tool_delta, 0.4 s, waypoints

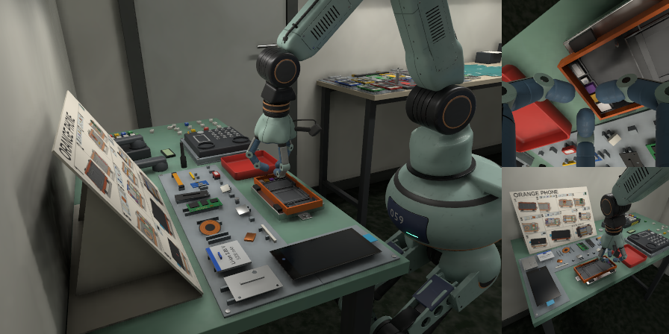R 41 355 827, -4 99 12, -64 6 -77, 22, tips 0 -19 133, 16 10 132, -16 10 132. Base. Camera 394, -2 38 92, 100 4 0

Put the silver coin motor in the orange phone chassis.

R504500499493512500501t500500500i501500501m500500500 B500500500
